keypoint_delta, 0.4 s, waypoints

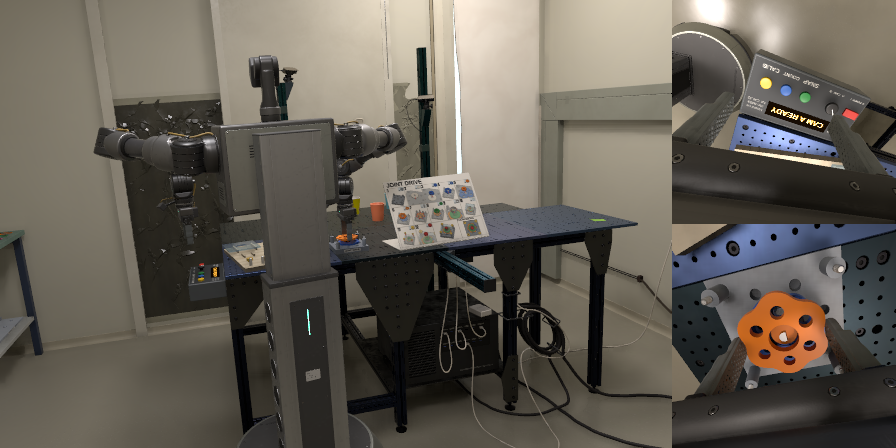R 10 513 2215, 0 100 0, -23 0 97, 83. L -582 426 1967, 0 100 0, -36 0 93, 102. Base. Camera 574, -1 20 98, 100 7 0

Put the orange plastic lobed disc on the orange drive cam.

R500509501498500509503501487 L501500499500500502499501501 B499500500
